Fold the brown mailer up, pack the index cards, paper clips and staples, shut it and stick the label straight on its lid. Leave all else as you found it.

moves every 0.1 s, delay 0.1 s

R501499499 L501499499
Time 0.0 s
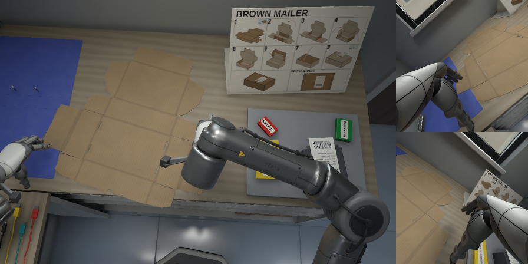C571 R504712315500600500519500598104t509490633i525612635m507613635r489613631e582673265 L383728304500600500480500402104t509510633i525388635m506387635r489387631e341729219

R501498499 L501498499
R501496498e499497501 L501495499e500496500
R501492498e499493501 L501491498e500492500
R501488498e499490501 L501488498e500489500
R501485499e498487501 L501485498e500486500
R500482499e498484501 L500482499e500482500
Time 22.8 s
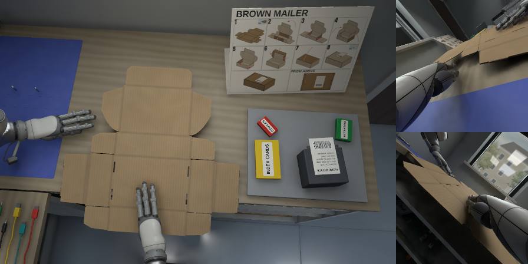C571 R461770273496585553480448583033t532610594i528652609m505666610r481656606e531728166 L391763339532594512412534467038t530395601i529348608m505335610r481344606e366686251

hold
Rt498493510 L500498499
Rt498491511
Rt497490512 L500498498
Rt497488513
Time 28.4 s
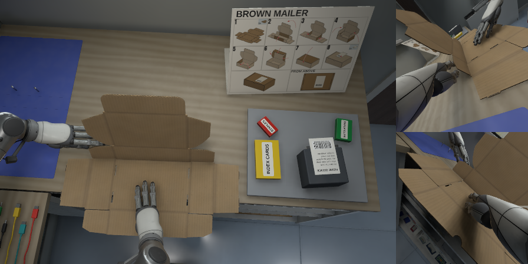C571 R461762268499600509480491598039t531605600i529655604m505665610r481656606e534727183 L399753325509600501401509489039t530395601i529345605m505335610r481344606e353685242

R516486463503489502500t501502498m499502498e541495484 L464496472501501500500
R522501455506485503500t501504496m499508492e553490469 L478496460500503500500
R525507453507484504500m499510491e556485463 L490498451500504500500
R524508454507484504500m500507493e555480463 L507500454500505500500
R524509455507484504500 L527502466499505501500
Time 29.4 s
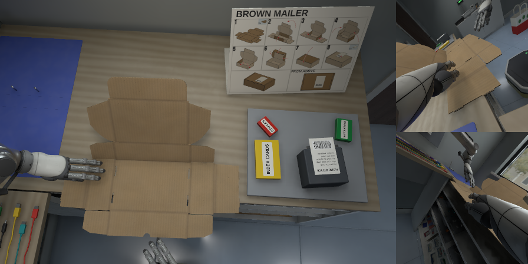C571 R480762227480595525439468573037t530605601i529655604m505660617r481656606e578710150 L400754300508600500400508499039t530395601i529345605m505335610r481344606e340688225

R500547499505487506500 L553504498500504501500
R494545511504490505500 L552506499501504502500
R490535524503493504500m500499500 L552509500501504503500
R487520535501495503500 L541511500
R485505543m500504495 L521513499500501501500
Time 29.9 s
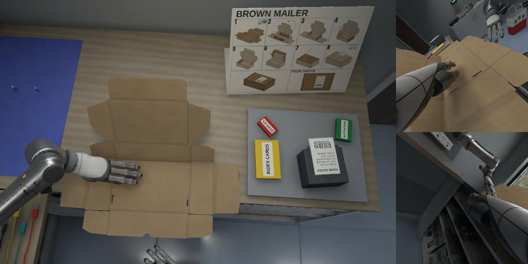C571 R478783229466590528429456555038t530605601i529655604m505662615r481656606e568715146 L429757300504600500400504506039t530395601i529345605m505335610r481344606e355695234

R487497536500500500500 L505514499
R493496517 L500513499
R498498502 L499511497t500501501
L500509497t500501502m498502503
Rm500499500 Lr500501501
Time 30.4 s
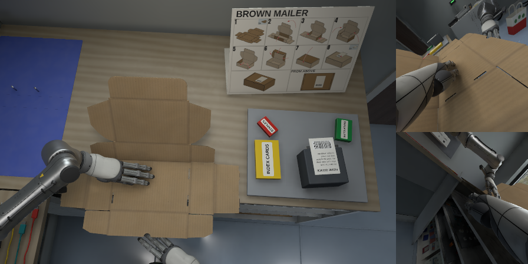C571 R473784243464589527429455554038t530605601i529655604m505663614r481656606e567718162 L434763301505600500400505507039t531393598i529345604m506331606r481343605e359698235

Lm499503505
Rm500504495 Lt498508509m499505506
R501494499 Lt498507508m499505506
R502483497 Lt499504504i501501502r501501502
R502475497 Lt498506508m499506507r501501502
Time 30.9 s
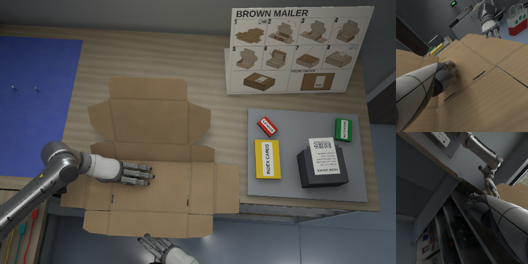C571 R473783243465589528429455554038t530605601i529655604m505662615r481656606e567718162 L434763300508600500401508507038t531392597i528345604m505331606r481343604e360698234

R502473497m500499500 Lm499507508
R502473499499499500500r499501499 Lm499508509r501502502
R502472502499499499500m500504495 Lt499505506m499509510r501503502
R502472506498500497500r500502498e525481542 Lt498506507r501502502
R502473510497500495500r500501499 Lt498507509m500509510r500501500
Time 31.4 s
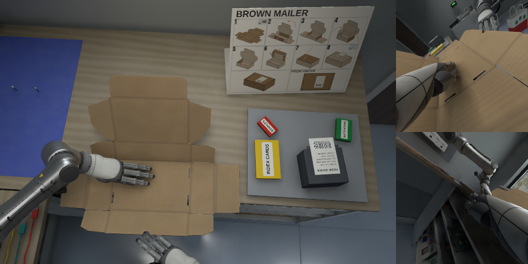C571 R474771242465590526428456554036t530605601i529655604m505659618r481655608e579712171 L435763300508600500401508507038t531393597i529345605m504332607r481344606e360698235

R503475514496499494500 Lm500510511r500501501
R504476517495498493500r497505493 Lr499500500
R505478521494498492500m500499500r495508490 Lt498508509i501501501m500510511
R505482524493497490500m500503496 Lt498508510m500510511r500501501
R506486525492496489500r493511488 Lt498509510m501511511r500499500
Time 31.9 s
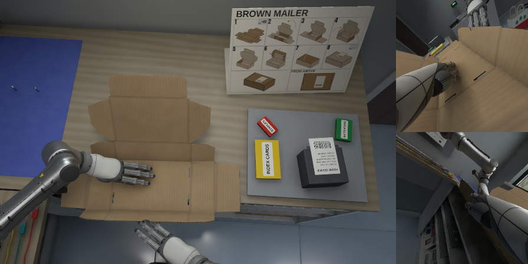C571 R477758249476596517423471556038t530605601i529655604m505662615r485647614e589698201 L435763301508600499401508507038t531393598i529345605m504333608r481344606e360698235

R506489527492496488500r493512487 Li500500499m502511511
R506494526493497489500r492512486
R505500521494498491500r491509489e489471542 L496508497t498508509
R503504514495500494500r491505493 Lt497510510m502511511
Rr491501498 Lt497510511m503511512
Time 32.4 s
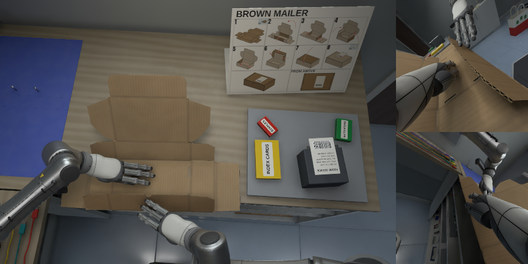C571 R480755260494600504415493552038t530605601i529655604m505662615r483661599e587680230 L435763301508600499401508507038t531394599i529346605m503333609r481343605e360698234

R498500496501502502500r492499501 Lt497510510
R496498484505504508500m500504495r493498502 Lt497512512m503512512
R494500475508506512500r495497503 Lt497511511m503512512
R494506470509506513500m500499500r497497503 Lt497512513
R503510468507504511500m500499500r499496505 Lt497512514m503512512
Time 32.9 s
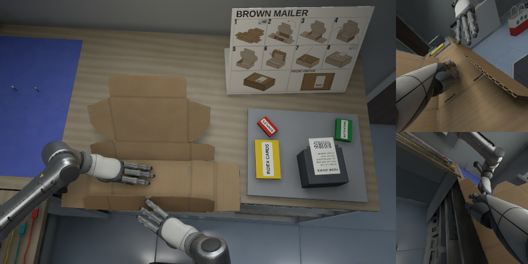C571 R479754256487599509418484555038t530605601i529655604m505663614r477662598e589687220 L435763301508600499401508507040t531395599i529346605m504334609r481343606e359698234

R517511465504502506500m500504495r499496505 Lt497509511m504512512
R531509470r500497504e522495453 Lt497512513m504512512
R540507480499498499500r504498503 Lt497510511
R545505491498496497500r505499502
R548504500497494495500m500499500r504500501
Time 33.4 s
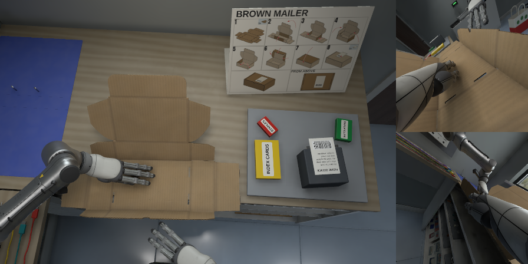C571 R489758241478596516421473555038t530605601i529655604m505663614r476657604e599691192 L435762300508600499401508506039t531395600i529346605m504334610r481343606e360698234

R549503504496494494500r502500500
R548502506496494494500m500504495 Lm505512512
R548502506496494495500
R548502506496494495500
R537501504497495495500
